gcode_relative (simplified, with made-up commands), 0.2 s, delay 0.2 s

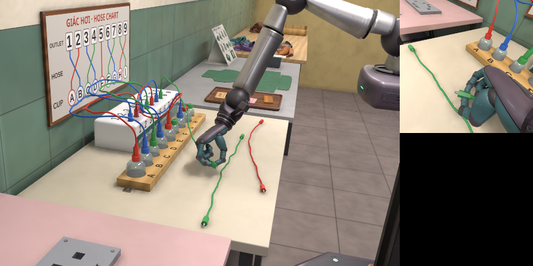R 563 258 28, -24 38 -89, 84 54 0, 3, tips 18 32 108, 19 55 109, 6 45 62, -11 43 55, -22 42 50. Base. Camera 368 1385 566, 19 -92 -35, -97 -23 6

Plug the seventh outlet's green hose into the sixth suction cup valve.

G91 G1 X-0.6 Y1.3 Z48.8 A-4.0 B-6.4 C3.3 S0.0
M100 (thumb) 1.1 2.0 -1.1
M100 (index) 0.2 -2.1 -1.3
